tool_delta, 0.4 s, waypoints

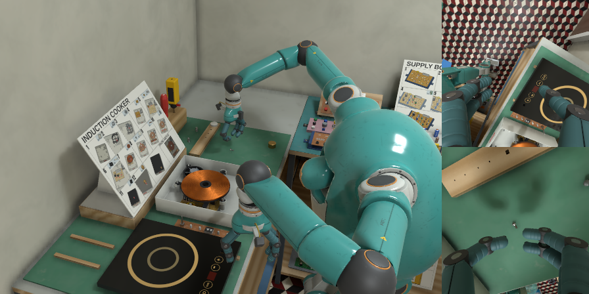R 49 910 1438, -1 100 0, 63 1 78, 21, tips 0 -19 130, 12 18 131, -12 19 131. L 74 778 708, 1 100 0, -99 1 -12, 78, tips 0 48 146, 12 -47 147, -12 -47 147. Base. Camera 976, 0 55 83, 100 -1 0

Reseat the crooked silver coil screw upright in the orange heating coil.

R498503504500500419500t500501500i500500500m500499500 L500500500500500500501t500500500i500500500m500499500
